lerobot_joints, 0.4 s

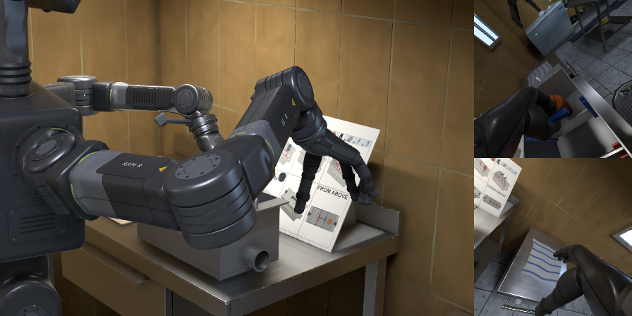R joints 123 77 -102 120 80 -76 44, 428 -334 274, 0 0 -100, 100 0 0, 96, tips 15 -12 123, 21 106 124, 4 106 125, -13 107 122, -28 104 102. L joints 82 46 -81 103 100 -60 -27, 445 99 140, -1 0 -100, -19 98 0, 7, tips 15 -35 124, 23 -57 125, 6 -57 125, -10 -43 56, -22 -42 51. Torso joints 323. Base. Camera -317 -1337 723, 47 83 -29, 87 -49 1
{"right_j1.pos": 123.0, "right_j2.pos": 76.9, "right_j3.pos": -102.4, "right_j4.pos": 119.8, "right_j5.pos": 80.2, "right_j6.pos": -75.6, "right_j7.pos": 44.2, "right_grip.pos": 100, "right_thumb_x.pos": 15.0, "right_thumb_y.pos": -12.0, "right_thumb_z.pos": 123.1, "right_index_x.pos": 21.1, "right_index_y.pos": 105.6, "right_index_z.pos": 124.2, "right_middle_x.pos": 4.0, "right_middle_y.pos": 106.3, "right_middle_z.pos": 125.3, "right_ring_x.pos": -12.5, "right_ring_y.pos": 106.7, "right_ring_z.pos": 121.6, "right_little_x.pos": -28.1, "right_little_y.pos": 104.4, "right_little_z.pos": 102.2, "left_j1.pos": 82.1, "left_j2.pos": 45.9, "left_j3.pos": -81.0, "left_j4.pos": 102.5, "left_j5.pos": 100.4, "left_j6.pos": -60.2, "left_j7.pos": -26.6, "left_grip.pos": 8, "left_thumb_x.pos": 15.3, "left_thumb_y.pos": -34.7, "left_thumb_z.pos": 124.2, "left_index_x.pos": 23.0, "left_index_y.pos": -57.1, "left_index_z.pos": 125.1, "left_middle_x.pos": 6.2, "left_middle_y.pos": -57.2, "left_middle_z.pos": 124.9, "left_ring_x.pos": -10.3, "left_ring_y.pos": -42.6, "left_ring_z.pos": 56.3, "left_little_x.pos": -21.8, "left_little_y.pos": -41.6, "left_little_z.pos": 51.2, "t1.pos": 322.7, "forward.pos": 0.0, "left.pos": 0.0, "turn_left.pos": 0.0}

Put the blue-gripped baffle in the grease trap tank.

{"right_j1.pos": 123.0, "right_j2.pos": 76.9, "right_j3.pos": -102.3, "right_j4.pos": 119.8, "right_j5.pos": 80.2, "right_j6.pos": -75.7, "right_j7.pos": 44.2, "right_grip.pos": 100, "right_thumb_x.pos": 14.9, "right_thumb_y.pos": -12.0, "right_thumb_z.pos": 123.1, "right_index_x.pos": 21.1, "right_index_y.pos": 105.6, "right_index_z.pos": 124.3, "right_middle_x.pos": 3.9, "right_middle_y.pos": 106.3, "right_middle_z.pos": 125.3, "right_ring_x.pos": -12.6, "right_ring_y.pos": 106.7, "right_ring_z.pos": 121.6, "right_little_x.pos": -28.2, "right_little_y.pos": 104.3, "right_little_z.pos": 102.2, "left_j1.pos": 84.0, "left_j2.pos": 46.4, "left_j3.pos": -79.5, "left_j4.pos": 102.4, "left_j5.pos": 102.4, "left_j6.pos": -62.8, "left_j7.pos": -26.4, "left_grip.pos": 14, "left_thumb_x.pos": 15.2, "left_thumb_y.pos": -32.0, "left_thumb_z.pos": 124.3, "left_index_x.pos": 23.1, "left_index_y.pos": -59.7, "left_index_z.pos": 125.2, "left_middle_x.pos": 6.1, "left_middle_y.pos": -59.8, "left_middle_z.pos": 125.1, "left_ring_x.pos": -10.4, "left_ring_y.pos": -41.2, "left_ring_z.pos": 56.2, "left_little_x.pos": -21.1, "left_little_y.pos": -40.8, "left_little_z.pos": 51.9, "t1.pos": 322.6, "forward.pos": 0.1, "left.pos": -0.1, "turn_left.pos": 0.0}
